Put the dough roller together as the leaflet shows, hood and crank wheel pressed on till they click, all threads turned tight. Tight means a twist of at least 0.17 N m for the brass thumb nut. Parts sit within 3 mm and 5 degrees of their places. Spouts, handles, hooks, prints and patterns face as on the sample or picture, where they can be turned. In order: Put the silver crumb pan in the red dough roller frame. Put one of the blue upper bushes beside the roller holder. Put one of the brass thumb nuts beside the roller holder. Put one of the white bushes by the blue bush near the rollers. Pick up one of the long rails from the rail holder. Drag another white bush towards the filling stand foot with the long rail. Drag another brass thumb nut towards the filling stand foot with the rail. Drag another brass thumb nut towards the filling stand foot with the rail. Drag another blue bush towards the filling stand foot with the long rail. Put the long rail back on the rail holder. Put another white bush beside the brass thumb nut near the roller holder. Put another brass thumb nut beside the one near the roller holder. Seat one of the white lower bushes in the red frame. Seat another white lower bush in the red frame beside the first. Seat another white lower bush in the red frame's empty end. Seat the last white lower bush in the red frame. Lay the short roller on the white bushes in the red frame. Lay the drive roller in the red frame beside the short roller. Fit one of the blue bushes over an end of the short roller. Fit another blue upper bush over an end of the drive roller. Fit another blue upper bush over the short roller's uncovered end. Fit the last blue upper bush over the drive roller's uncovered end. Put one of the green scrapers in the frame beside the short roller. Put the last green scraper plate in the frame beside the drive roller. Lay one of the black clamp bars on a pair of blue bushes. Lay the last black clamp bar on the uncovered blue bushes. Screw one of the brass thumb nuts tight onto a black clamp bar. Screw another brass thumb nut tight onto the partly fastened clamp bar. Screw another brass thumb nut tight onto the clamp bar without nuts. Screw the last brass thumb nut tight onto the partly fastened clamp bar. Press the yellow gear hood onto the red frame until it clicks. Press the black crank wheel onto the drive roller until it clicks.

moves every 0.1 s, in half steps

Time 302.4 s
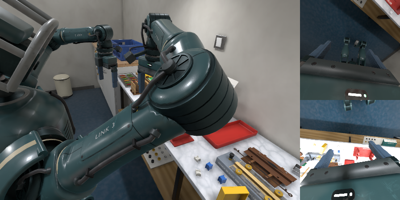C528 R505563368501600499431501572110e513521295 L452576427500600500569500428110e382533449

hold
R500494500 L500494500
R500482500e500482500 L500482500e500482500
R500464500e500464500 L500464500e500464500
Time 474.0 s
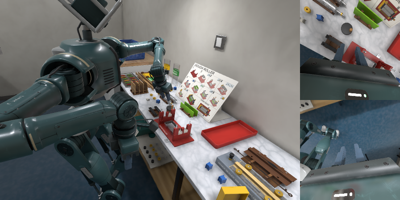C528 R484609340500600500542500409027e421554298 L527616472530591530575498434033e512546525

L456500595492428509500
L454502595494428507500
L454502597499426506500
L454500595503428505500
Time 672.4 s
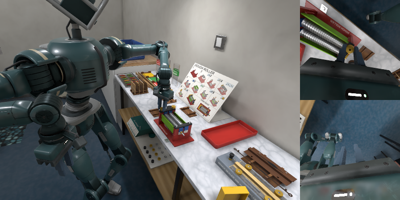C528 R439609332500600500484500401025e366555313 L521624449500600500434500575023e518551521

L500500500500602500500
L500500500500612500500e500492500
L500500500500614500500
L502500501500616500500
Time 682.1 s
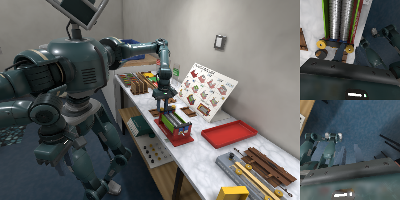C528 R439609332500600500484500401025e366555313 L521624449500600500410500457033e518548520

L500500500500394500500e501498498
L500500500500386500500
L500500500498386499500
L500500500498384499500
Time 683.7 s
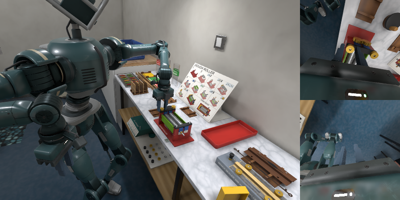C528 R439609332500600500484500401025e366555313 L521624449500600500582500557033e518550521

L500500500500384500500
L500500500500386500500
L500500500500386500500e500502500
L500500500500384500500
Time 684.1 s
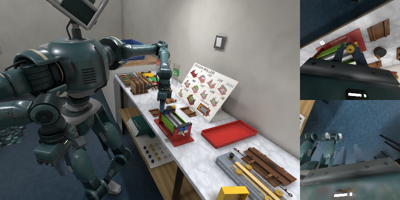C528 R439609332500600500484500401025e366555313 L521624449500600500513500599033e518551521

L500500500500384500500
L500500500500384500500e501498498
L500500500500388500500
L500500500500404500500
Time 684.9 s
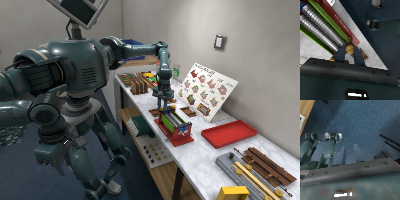C528 R439609333500600500484500401025e366555313 L521624449500600501413500549024e518552521

hold
hold
L500500500500528500500
L500500500500560500500
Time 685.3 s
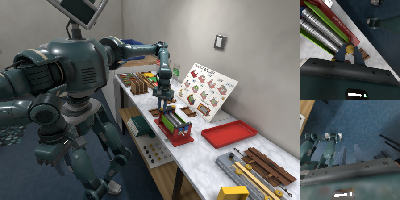C528 R439609332500600500484500401025e366555313 L521624449500600501420500560023e518552522

L500500500500588500500e500492500
L500500500500604500500
L500502500500612500500
L503502499500616500500
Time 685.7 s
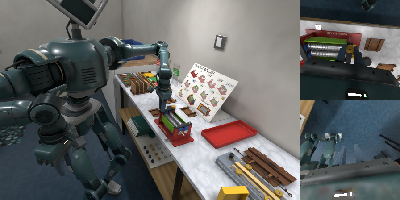C528 R439609332500600500484500401025e366555313 L521624449500600500483500598023e518551521

L503502499500616500500e501492496
L503500499500616500500
L503500499500616500500
L503502499500616500500
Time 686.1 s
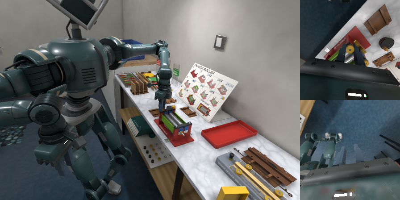C528 R439609333500600500484500401025e366555313 L521624449500600501562500579023e518550521

L503502499500616500500e501494496
L503502499498614499500
L501502498498616499500
L501500498500616500500
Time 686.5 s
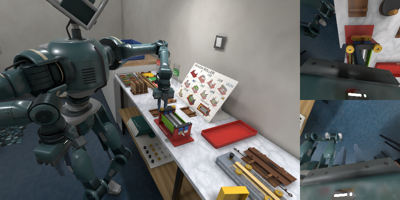C528 R439609333500600500484500401025e366555313 L521624449500600500600500507023e518550521

L501500496500616500500e502492494
L501502496498616499500
L501502496498616499500
L501502498498616499500
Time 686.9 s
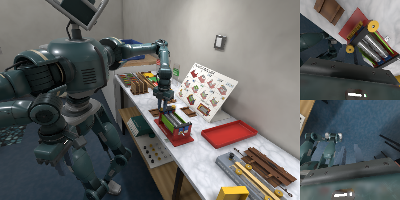C528 R439609333500600500484500401025e366556313 L521624449500600500572501431023e518549521

L501502498500616500500e501494496
L499500497500614500500
L499500497498614499500
L499502497498616499500
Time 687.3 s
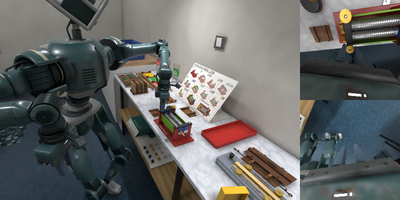C528 R439609332500600500484500401025e366555313 L521624449500600501497501400023e518548521

L499502497500618500500e501496496
L499502497500616500500
L499502497500616500500
L499500497500612500500e501498498
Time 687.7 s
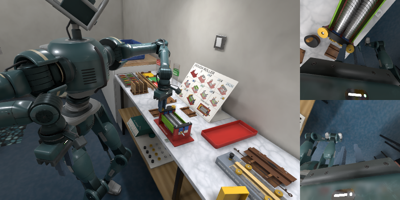C528 R439609333500600500484500401025e366555313 L521624449500600500424500435023e518548521

L499500497500596500500
L498500499500576500510
L500500500500544500500
L500502500500516500500
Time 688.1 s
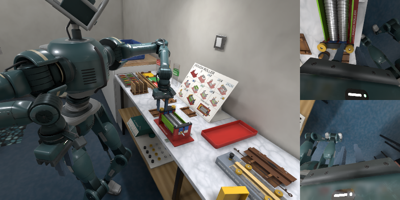C528 R439609332500600500484500401025e366556313 L521624449500600500403500475033e518548520

hold
L500500500500494500500
L500500500500470500500e501494498
L500500500500442500500
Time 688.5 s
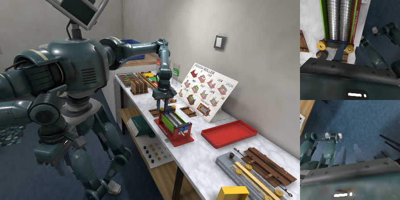C528 R439609332500600500484500401025e366555313 L521624449500600500407500462033e518548520

L500500500500412500500
L500500500500392500500
L500500500500384500500e500500500
L500500500500382500500
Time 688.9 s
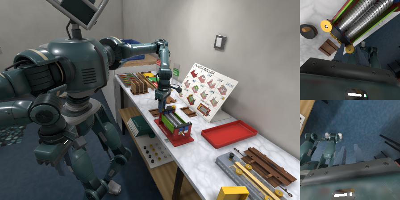C528 R439609332500600500484500401025e366555313 L521624449500600500460500408033e518548520

L500500500500382500500
L500500500498382499500
L500500500498380499500e499498504
L500500500500380500500
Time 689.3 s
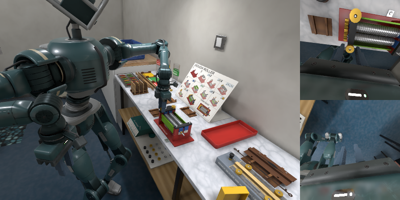C528 R439609332500600500484500401025e366555313 L521624449500600500543500410033e518549521

L500500500499380502500
L500502500499382502500
L502500501500382500500e500500500
L500500500500382500500
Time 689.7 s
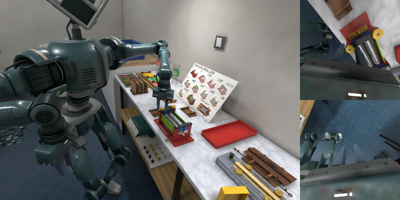C528 R439609333500600500484500401025e366555313 L521624449500600500597500474033e518549521

L500500500500380500500
L500500500500380500500
L500500500500380500500e500502500
L500500500500382500500
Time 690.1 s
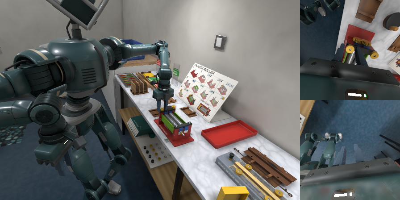C528 R439609332500600500484500401025e366555313 L521624449500600500582500557033e518550521

L500500500500382500500
L500500500500382500500e500500500
L500500500500382500500
L500500500500380500500
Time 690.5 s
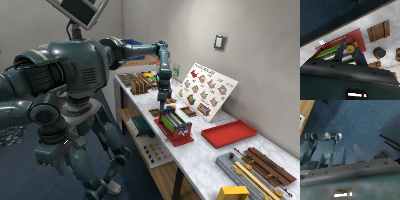C528 R439609332500600500484500401025e366555313 L521624449500600500511500599033e518551521

L500500500500382500500e500502500
L500500500500384500500
L501500498500400500500
L500500500500422500466
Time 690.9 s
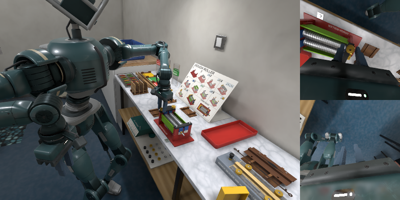C528 R439609332500600500484500401025e366555313 L521624449500600500438500579033e518551521

L500500500500456500500
hold
hold
hold
hold
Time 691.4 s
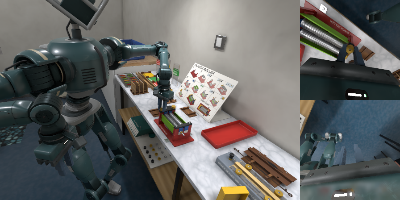C528 R439609333500600500484500401025e366555313 L521624449500600501429500570022e518552521

L501500498498528499500
L501500498498558499500e499490502
L501500498500586500500
L501500498500602500500
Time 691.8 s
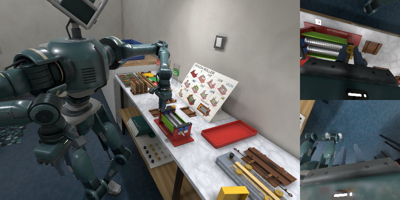C528 R439609333500600500484500401025e366555313 L521624449500600501468500595022e518551521

L501500498500610500500
L503500499500612500500
L503500499500614500500e500496500
L503500499500612500500
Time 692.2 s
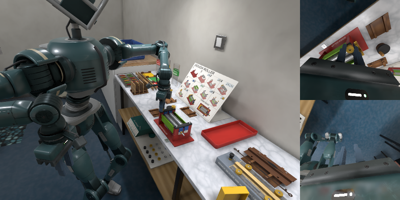C528 R439609332500600500484500401025e366555313 L521624449500600500546500589022e518551521

L503500499500612500500e501492498
L501500498500612500500
L501500496500612500500
L501500496500614500500
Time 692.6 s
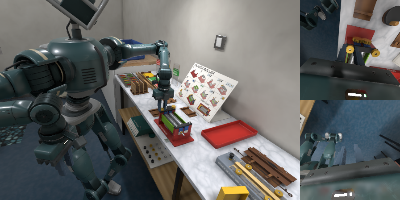C528 R439609333500600500484500401025e366555313 L521624449500600501596500528022e518550521

L501500496500614500500e502496494
L501500496498612499500
L501500496498612499500
L501500496498614499500e500494500
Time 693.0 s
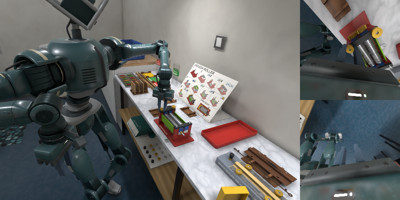C528 R439609333500600500484500401025e366555313 L521624449500600501586501449022e518550521

L501500496498614499500
L499500496500614500500
L499500496500612500500e501496496
L499500496498612499500
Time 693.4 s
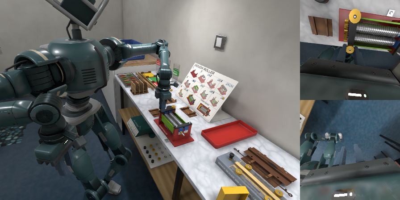C528 R439609333500600500484500401025e366556313 L521624449500600501522501403022e518549520

L499500497498614499500
L499500497500612500500e501492496
L499500497500598500500
L499500497500578500500
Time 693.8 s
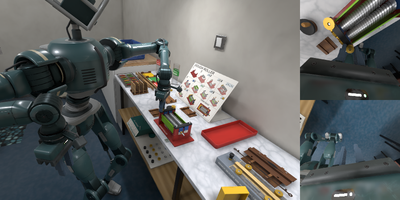C528 R439609332500600500484500401025e366556313 L521624449500600501453501412023e518547520

L499500497498548499500
hold
L499500497500506500500
hold
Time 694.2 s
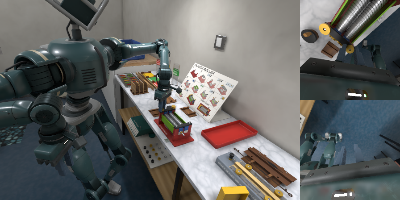C528 R439609333500600500484500401025e366556313 L521624449500600500442500419023e518548520

hold
L499500497500516500500
L499500497500530500500
L499500497500538500500
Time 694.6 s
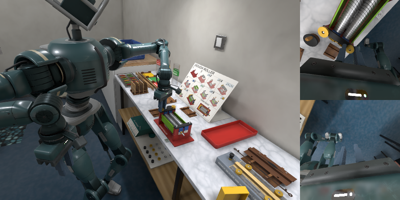C528 R439609333500600500484500401025e366556313 L521624449500600501431501427024e518548520

L498500499500536500500
L498500499500522500500
hold
hold
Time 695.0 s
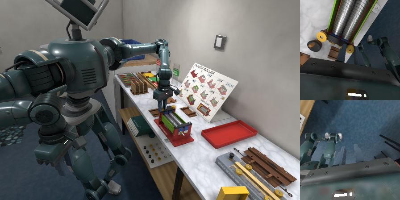C528 R439609332500600500484500401025e366556313 L521624449501600501422501437023e518548520

L498500499499500502511
hold
hold
hold
L500498500
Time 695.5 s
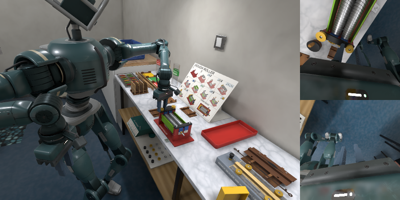C528 R439609332500600500484500401025e366556313 L521624449500600500422500437034e518548520

L500488500
L500476500
L500470500
L501472504500498500503
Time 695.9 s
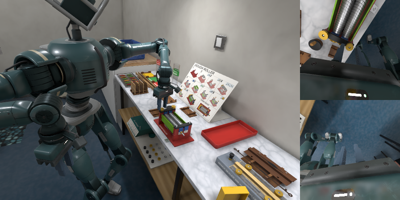C528 R439609332500600500484500401025e366556313 L521620449500600500422500437034e518547521

L506480519500490500500
L510488539500480500500e479494537
L517494569500464500500e462500563
L523498594500452500500e445510583
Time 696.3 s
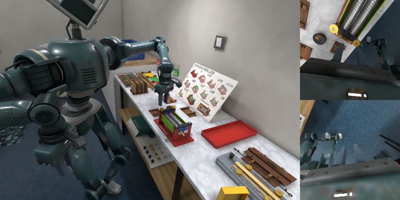C528 R439609332500600500484500401025e366555313 L523617457500600500432500426037e513545529

Re500502500 L529502615500442500500
L532500625500434500500
L533500629500432500500
L534498632500430500500
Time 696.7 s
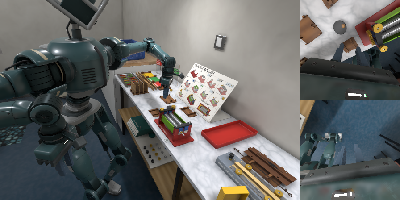C528 R439609332500600500484500401025e366555313 L529617482500600499472499404037e496551549

L532500631502432501500
L532500631502432501500
L533502629502432501500
L535500630502432501500e442520521
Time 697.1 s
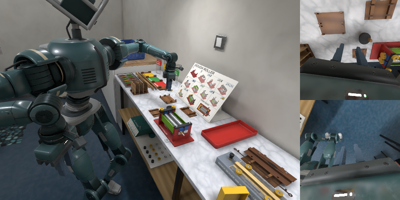C528 R439609332500600500484500401025e366555313 L536617509499600500522500402037e479555558

L535500630501432498500e454520516
L533500629501432498500e465518511
L531502628502432501500
L535500630500432500500
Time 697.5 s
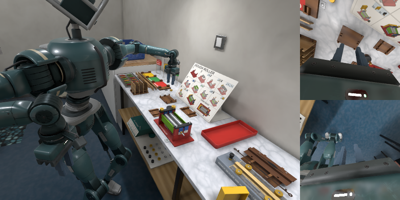C528 R439609332500600500484500401025e366555313 L543617537500600500566500425037e472559561

L535500628500432500500
L534504625500434500500
L530518611503442499500
L527532589503452499500
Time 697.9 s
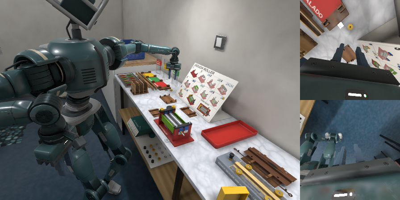C528 R439609332500600500484500401025e366555313 L549619563500600499593500464037e474557560

L517544556503470499500
L512548527503484499500
L506550508
L504552501500500500500
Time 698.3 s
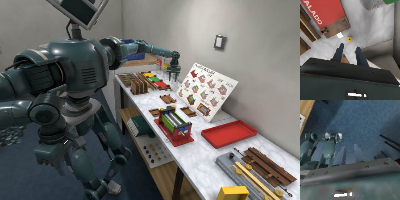C528 R439609332500600500484500401025e366555313 L551628571500600500598500479037e479556558

L503560499
L503566499
L501554498
L501536498
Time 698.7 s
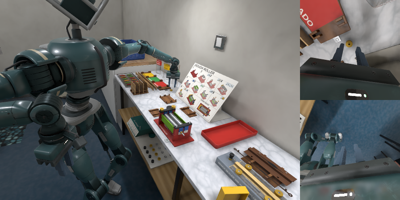C528 R439609332500600500484500401025e366555313 L551641571500600500598500478037e484556556

L501518498
hold
hold
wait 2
L497506501500502500500
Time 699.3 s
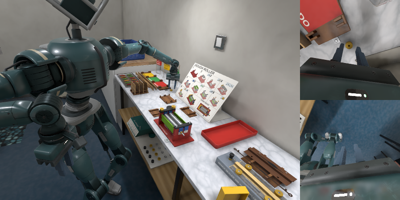C528 R439609332500600500484500401025e366555313 L551643571500600500598500478037e485556555

L493512502
L493520502500504500500
L496524501
L498524499
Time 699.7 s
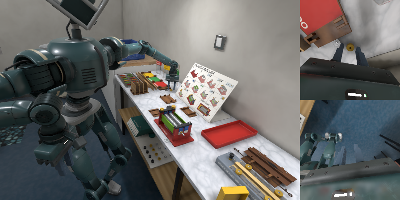C528 R439609332500600500484500401025e366555313 L550647571500600500597500476037e486556555

L498518499
L500510500
hold
hold
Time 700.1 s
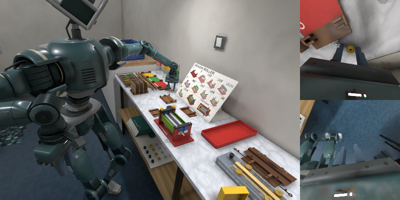C528 R439609332500600500484500401025e366555313 L550649571500600500597500476037e487557554

L500504500500500500463
hold
hold
hold
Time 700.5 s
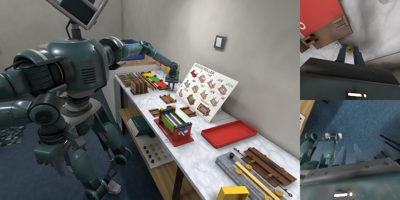C528 R439609332500600500484500401025e366555313 L550649571499600500597501476023e487557554

hold
hold
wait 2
L501490498
L500476500
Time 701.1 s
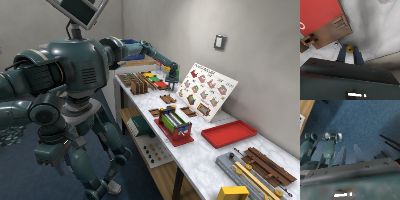C528 R439609332500600500484500401025e366555313 L550648571500600500597500476022e487557554

L497462508
L494454513
L492460516
L492468518
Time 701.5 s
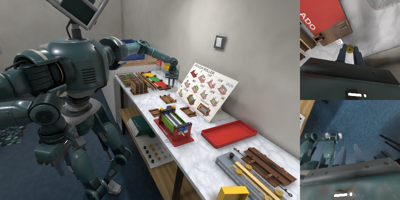C528 R439609332500600500484500401025e366555313 L549640573500600500597500476022e482556557

L491460520
L492442518
L494422506500498500500
L497412489500492500500
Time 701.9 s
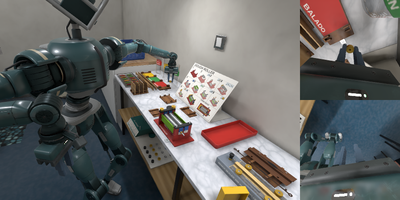C528 R439609332500600500484500401025e366555313 L548628576500600500597500476022e477556559

L501422460500478500500
L504444430499462502500
L506470401499444502500
L506488380499434502500
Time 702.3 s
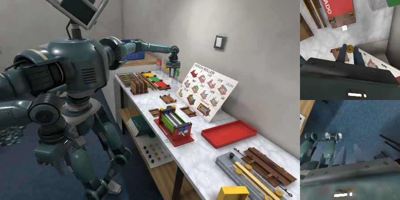C528 R439609332500600500484500401025e366555313 L548616563500600500600500502022e473556560

L504498373500430500500
L505500371498430499500
L507502372497428501500
L506502374497428501500
